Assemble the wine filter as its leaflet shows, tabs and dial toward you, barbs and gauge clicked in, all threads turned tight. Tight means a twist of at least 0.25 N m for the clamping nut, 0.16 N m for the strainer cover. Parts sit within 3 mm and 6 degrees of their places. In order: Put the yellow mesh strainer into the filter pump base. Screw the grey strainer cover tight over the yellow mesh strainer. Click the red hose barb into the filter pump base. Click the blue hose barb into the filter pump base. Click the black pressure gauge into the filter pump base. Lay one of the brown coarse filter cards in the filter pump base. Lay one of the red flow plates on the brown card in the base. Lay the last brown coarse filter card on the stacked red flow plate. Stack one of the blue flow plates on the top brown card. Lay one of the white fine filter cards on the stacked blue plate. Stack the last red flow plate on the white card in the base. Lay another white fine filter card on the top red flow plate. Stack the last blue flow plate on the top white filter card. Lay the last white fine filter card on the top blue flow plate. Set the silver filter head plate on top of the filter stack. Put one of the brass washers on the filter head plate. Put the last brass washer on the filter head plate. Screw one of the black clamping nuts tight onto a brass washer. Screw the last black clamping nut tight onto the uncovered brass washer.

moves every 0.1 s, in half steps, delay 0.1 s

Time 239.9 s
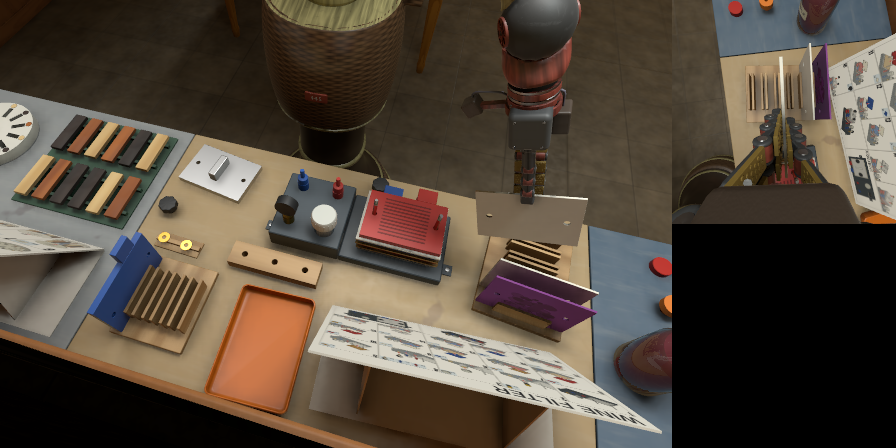C560 R579636347530592476462488408003e526503438

R445484515464502506500
R457494516467502508500
R464502516467504511500
R463508518465506514500
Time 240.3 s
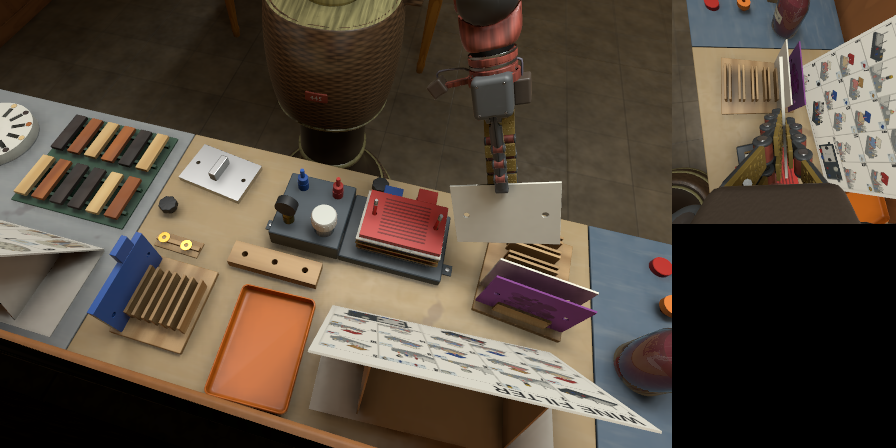C560 R569633350527584453461464415003e521498449

R465512522464508519500
R468512521465510522500
R471516521468510524500
R472518519471510526500
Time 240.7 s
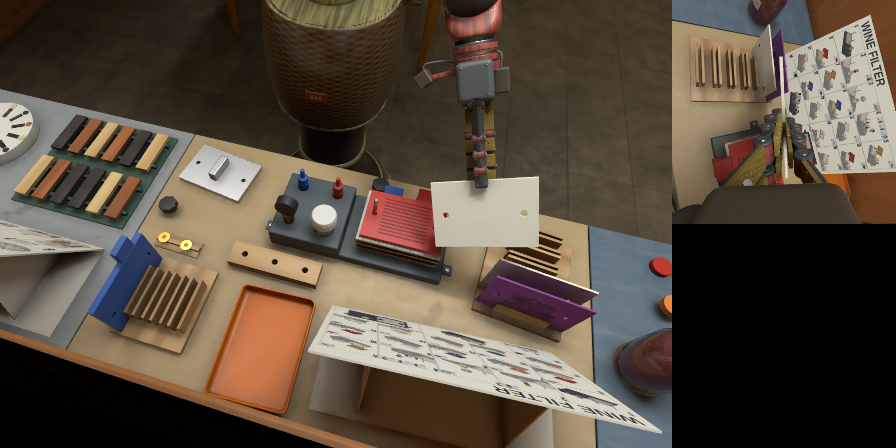C560 R562635353515572432463440429003e522501457

R472514522471512526500
R471514526470512528500
R471518526470512528500
R471520526472512529500
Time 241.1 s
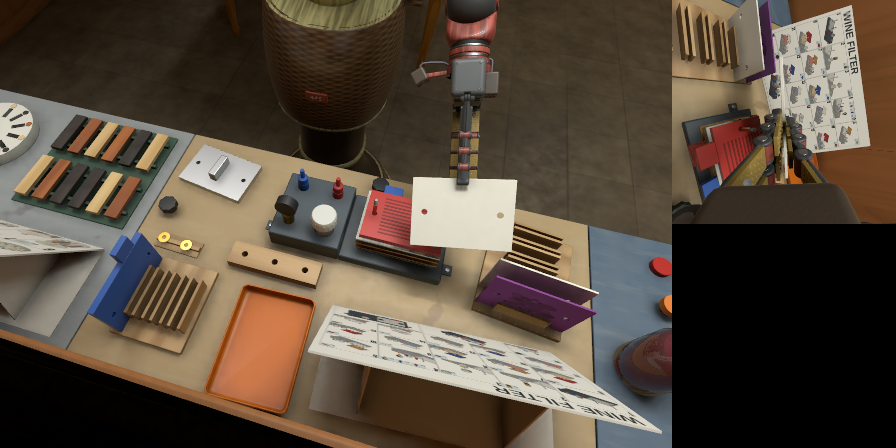C560 R556638357497558419472421445003e530505454

R471522526471512526500
R472522529470510525500
R470526532467510523500
R470528532463508521500
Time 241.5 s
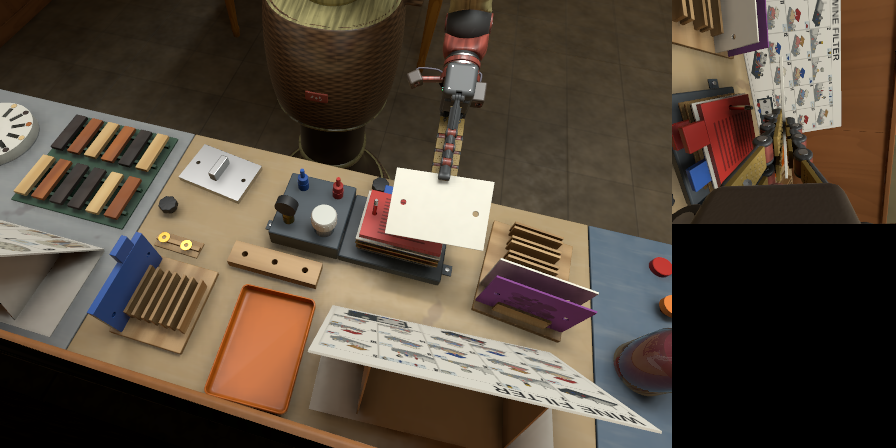C560 R550643362481539410485408464003e542516449

R470530532463504518500
R472530532462502515500
R478532528469500510500
R482536522478498507500
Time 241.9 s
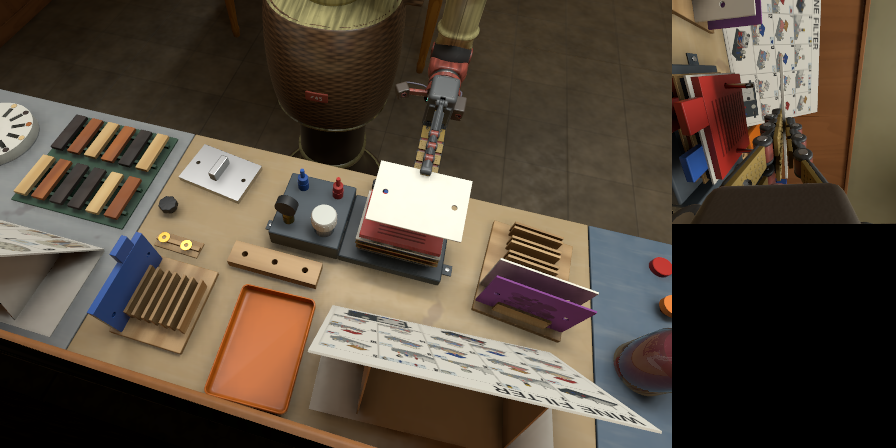C560 R544649368474512404496401488003e554536442

R489538512488498504500
R495538507493500503500
R499528504
hold
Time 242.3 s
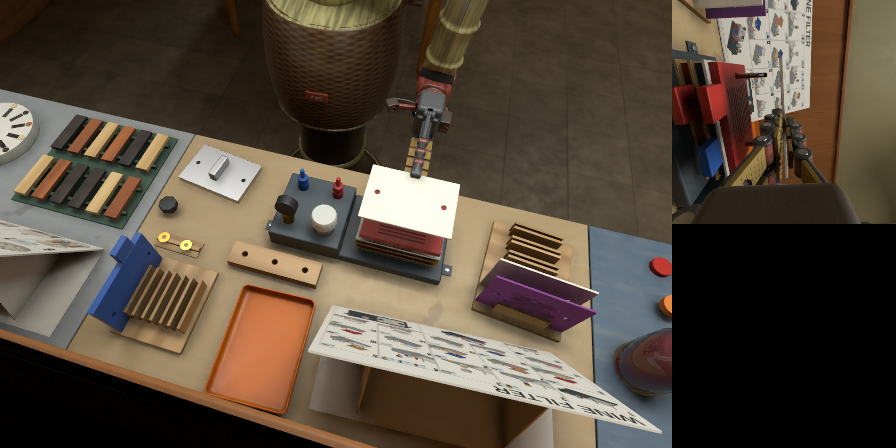C560 R542657371474500403500400500003e560552438

R499500502
hold
hold
hold
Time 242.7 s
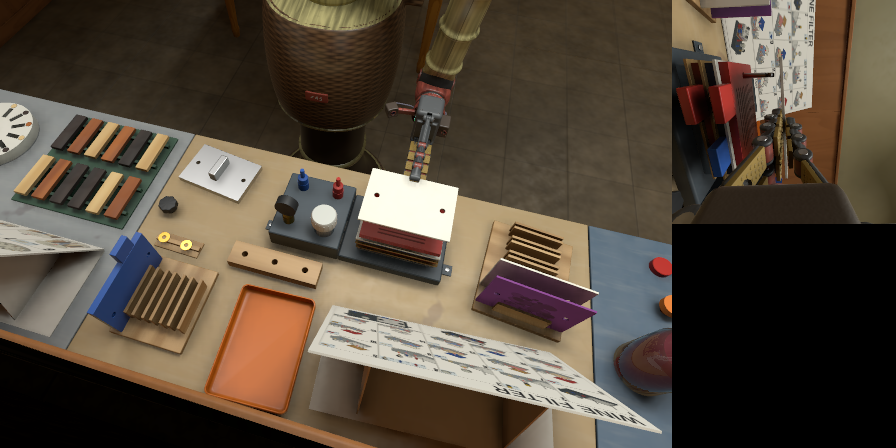C560 R542659371474500403500400500003e560554437

hold
hold
R498502503
R498506503
R499508502
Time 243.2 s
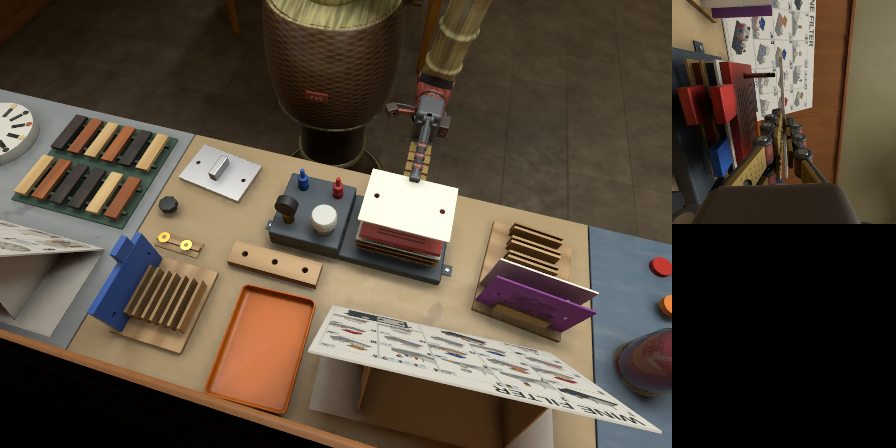C560 R542659371474500403500400500003e561554437

R500506503
R498506503
R498506503
R499506502
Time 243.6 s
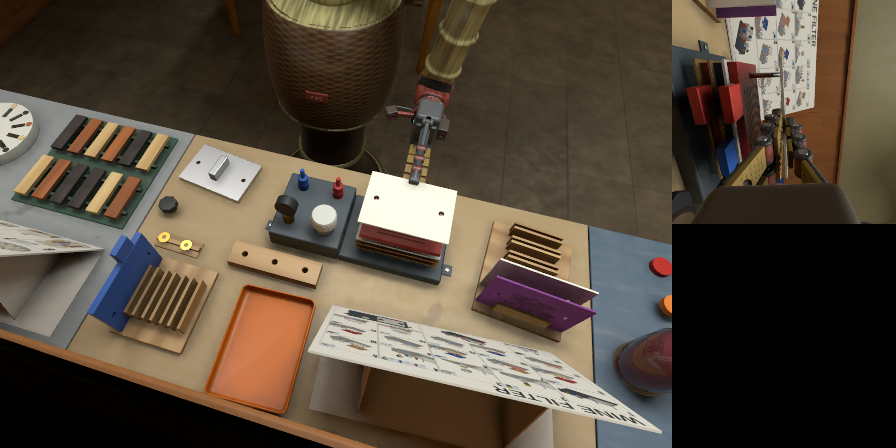C560 R542661371474500403500400500003e561556437

R499508502
R500508503501500498500
R498508503504500498500
R498506503508500499500
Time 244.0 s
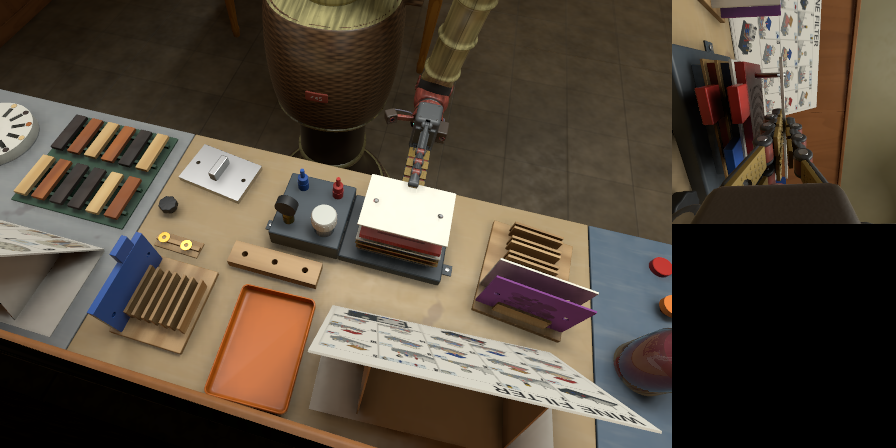C560 R542664371474501403500400499003e562558436

R499504502512500496500
R499504502512500496500
R499496502499500502500
hold
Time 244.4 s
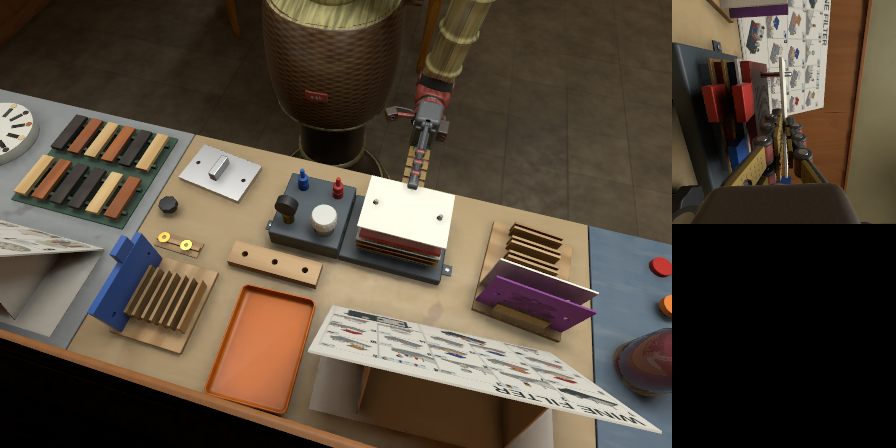C560 R542665371474507404499400493003e561555437

R499496502496500499500
hold
hold
hold
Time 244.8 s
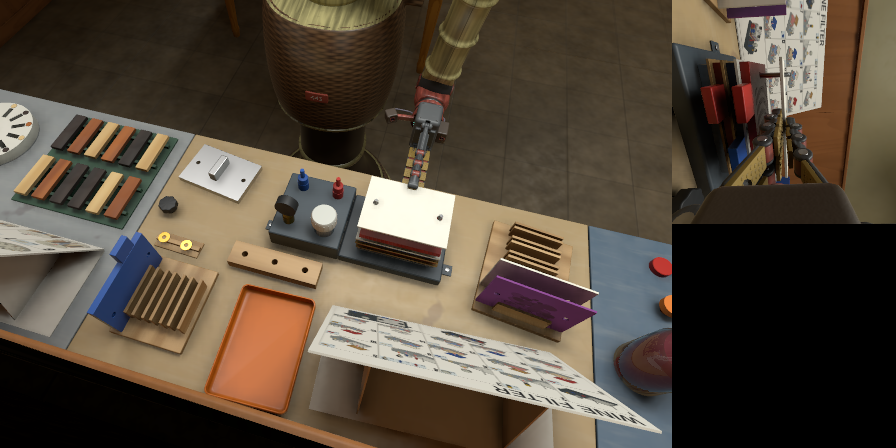C560 R542665371474504403499400496003e561557436

R496492502494500501500
R494490501490500503500
hold
R493496500
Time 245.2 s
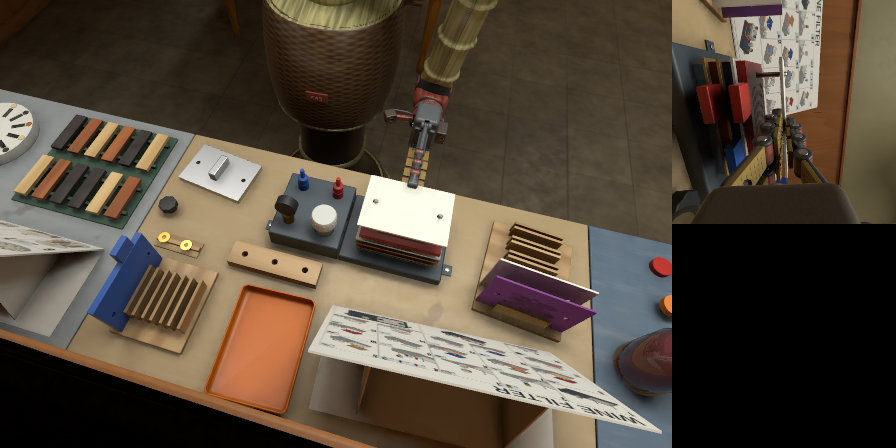C560 R542664371475500403501400500003e561558436

hold
hold
hold
R499496504
R502498504
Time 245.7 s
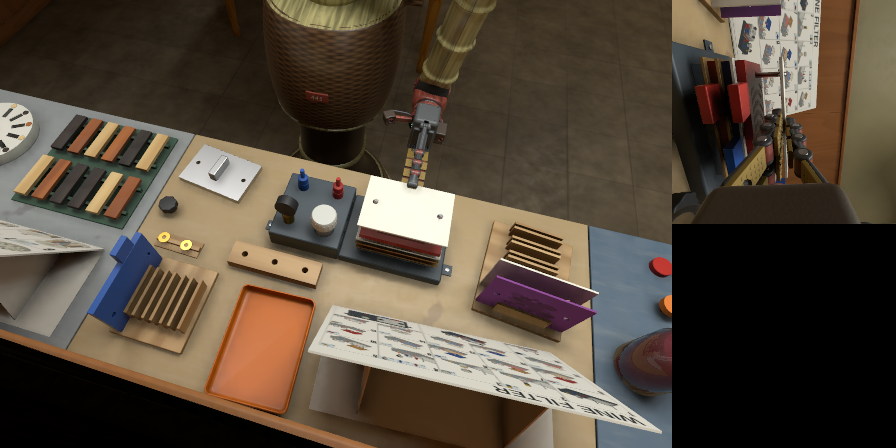C560 R541664371475500403501400500003e561559435

R502500504504502498500
R502502504507500497500
R500502503510500497500
R499502502510500497500
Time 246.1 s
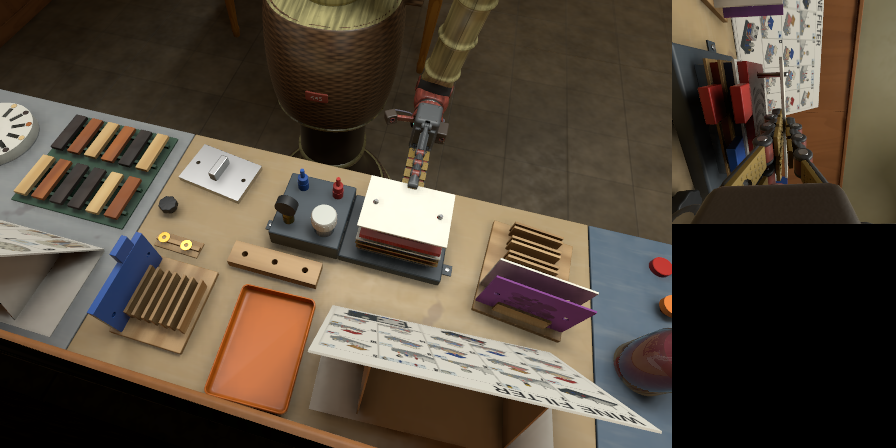C560 R542664371474502403500400498003e562558436

R499500502507500497500
hold
hold
R500496503496500499500
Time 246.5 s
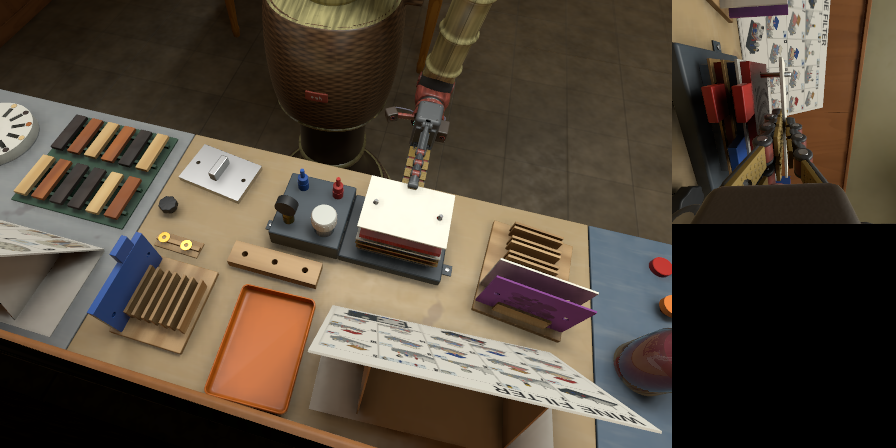C560 R542664371474506404499400494003e561556437

R502492504487500501500
R504492505
R504494505494500501500
R501494506497500500500
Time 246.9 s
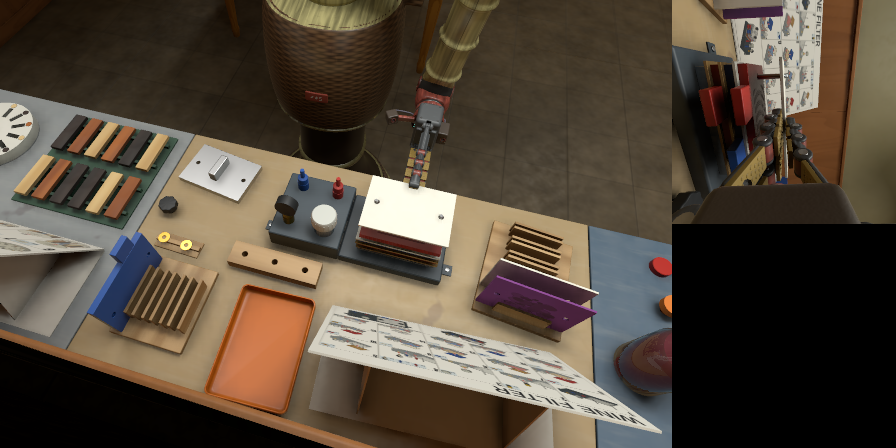C560 R542664371474501403500400499003e562559436

hold
hold
R498496503
R494496501500500500500
